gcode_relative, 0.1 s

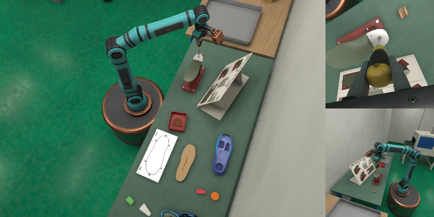R 538 253 322, 2 0 -100, 35 94 1, 31. Base. Camera 750 -811 1588, -21 38 -90, 95 31 -9

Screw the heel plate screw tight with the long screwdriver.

G91 G1 X-0.5 Y-0.1 Z-0.1 A-0.2 B0.0 C-11.9 S21.5
